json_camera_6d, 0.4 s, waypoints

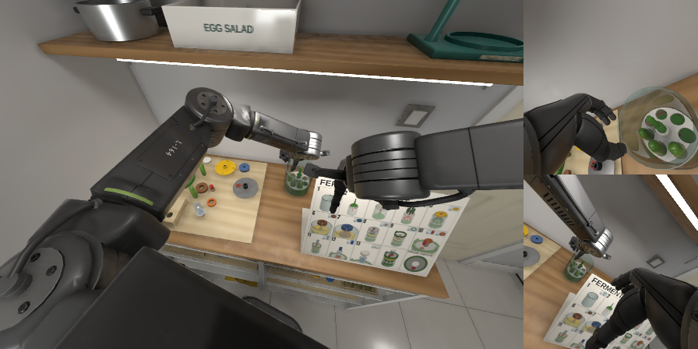R 169 37 392, 0 65 76, 41 -69 60, 81, tips 13 -10 103, 18 89 104, 3 90 105, -11 90 102, -24 88 86. L 113 -41 704, -7 65 75, 26 74 -62, 38, tips 13 -14 105, 20 -65 106, 5 -65 105, -8 -34 55, -18 -33 50. Base. Head 24 49. Camera 1539, 0 -65 -76
{"right": {"position": [0.169, 0.037, 0.392], "rotation": [-0.913, -0.309, 0.265, 0.407, -0.692, 0.595], "gripper": 0.081, "thumb": [0.013, -0.010, 0.103], "index": [0.018, 0.089, 0.104], "middle": [0.003, 0.090, 0.105], "ring": [-0.011, 0.090, 0.102], "little": [-0.024, 0.088, 0.086]}, "left": {"position": [0.113, -0.041, 0.704], "rotation": [0.964, -0.152, 0.219, 0.258, 0.743, -0.618], "gripper": 0.038, "thumb": [0.013, -0.014, 0.105], "index": [0.020, -0.065, 0.106], "middle": [0.005, -0.065, 0.105], "ring": [-0.008, -0.034, 0.055], "little": [-0.018, -0.033, 0.050]}, "base": [0.000, 0.000, 0.000], "head": [0.419, 0.860]}

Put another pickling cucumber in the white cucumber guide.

{"right": {"position": [0.169, 0.037, 0.392], "rotation": [-0.913, -0.308, 0.267, 0.408, -0.693, 0.595], "gripper": 0.081, "thumb": [0.013, -0.010, 0.103], "index": [0.018, 0.089, 0.104], "middle": [0.003, 0.090, 0.105], "ring": [-0.011, 0.090, 0.102], "little": [-0.024, 0.088, 0.086]}, "left": {"position": [-0.020, -0.019, 0.700], "rotation": [0.943, 0.328, 0.058, -0.216, 0.735, -0.642], "gripper": 0.039, "thumb": [0.013, -0.014, 0.105], "index": [0.020, -0.065, 0.106], "middle": [0.005, -0.065, 0.105], "ring": [-0.008, -0.034, 0.055], "little": [-0.018, -0.033, 0.050]}, "base": [0.000, 0.000, 0.000], "head": [0.420, 0.860]}
